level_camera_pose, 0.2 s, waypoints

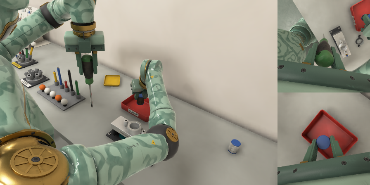R 34 523 726, -14 88 45, 97 2 25, 33. L -149 314 571, 0 100 0, 98 0 19, 33. Base. Camera 614, 3 57 82, 100 -5 0
R509631431486588545597502525033 L463579393500600500598500519033 B500500500

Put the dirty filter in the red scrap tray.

R509637433486588545597502525025 L463579393500600500598500519000 B500499500
